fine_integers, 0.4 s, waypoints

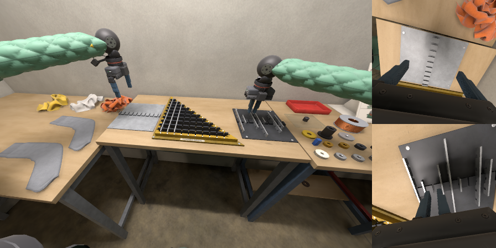R 720 -270 66, 0 0 -100, 0 -100 0, 15. L 716 392 148, 0 0 -100, 100 0 0, 110. Base. Head 6 39. Camera 146 10 414, 77 8 -63, 11 -99 0
72028,-26963,6628,-31412,-10,-28,1534,71551,39237,14795,22150,22230,-29,11000,0,0,0,1084,6729

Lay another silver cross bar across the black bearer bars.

72570,-31654,3867,-31459,3,-45,1534,71574,39184,14796,22161,22238,-19,11000,3,-1,2,1075,6728
